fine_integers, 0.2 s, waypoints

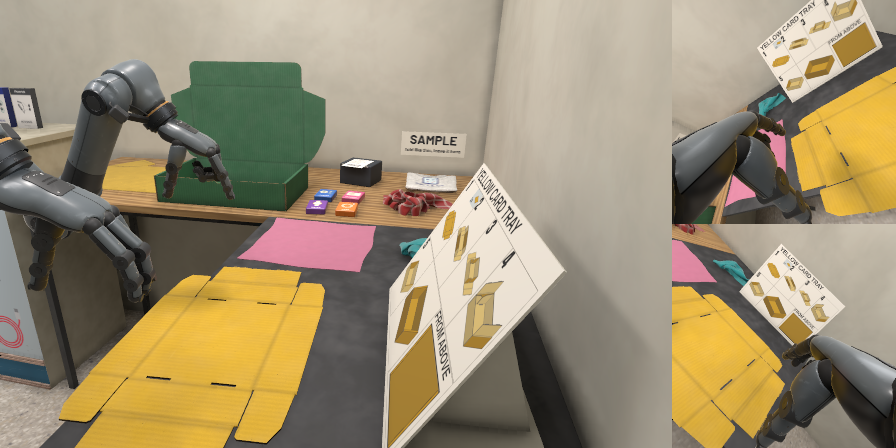R 475 -148 199, 0 0 -100, 100 0 0, 96, tips 17 -13 122, 29 106 124, 6 107 125, -18 107 121. L 522 212 195, 0 0 -100, -100 0 0, 71, tips 17 13 122, 29 -105 124, 6 -44 79, -13 -40 72. Base. Camera 721 -630 444, 7 93 -35, 100 -7 1
47488,-14841,19881,22212,22217,-3,9600,1682,-1267,12195,2906,10593,12350,560,10697,12462,-1797,10676,12109,52152,21185,19488,22217,-22210,-2,7095,1681,1286,12187,2895,-10490,12353,560,-4429,7932,-1293,-3955,7208,0,0,0

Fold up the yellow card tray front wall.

47490,-14831,19877,22204,22224,-5,9600,1682,-1267,12194,2905,10594,12350,560,10697,12462,-1797,10676,12109,52154,21190,19479,22216,-22206,-5,7096,1683,1265,12195,2895,-10390,12453,560,-4377,7611,-1293,-4055,6708,0,0,0
